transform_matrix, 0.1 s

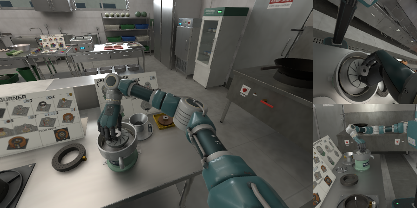R 539 -67 176, -1 0 -100, -78 62 0, 30, tips 16 20 124, 22 65 126, 4 65 126, -12 58 122, -28 60 110. Base. Camera 133 -45 598, 72 -39 -57, -47 -88 0
matrix: -0.623 -0.782 -0.005 0.539 -0.782 0.623 0.001 -0.067 0.002 0.005 -1.000 0.176; gripper: 0.030; thumb: 0.016 0.020 0.124; index: 0.022 0.065 0.126; middle: 0.004 0.065 0.126; ring: -0.012 0.058 0.122; little: -0.028 0.060 0.110
base: 0.000 0.000 0.000

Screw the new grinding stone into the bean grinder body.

matrix: -0.623 -0.782 -0.006 0.539 -0.782 0.623 0.002 -0.067 0.002 0.005 -1.000 0.166; gripper: 0.015; thumb: 0.017 0.045 0.118; index: 0.020 0.049 0.121; middle: 0.004 0.057 0.122
